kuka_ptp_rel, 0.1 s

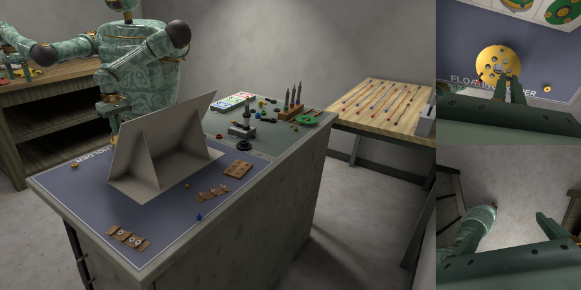R joints 93 -13 75 117 38 131 28, 320 -477 224, 0 0 -100, 0 -100 0, 110. L joints -60 143 50 113 121 -71 -19, 427 189 116, 0 0 -100, 97 -26 0, 10. Torso joints 380. Base. Camera 1187 952 578, -81 -36 -46, -41 91 0

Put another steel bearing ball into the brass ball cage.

L: PTP_REL {A1 -1.09, A2 0.45, A3 -0.39, A4 -0.23, A5 -1.44, A6 1.11, A7 0.28}
L: GRIP(0.3)
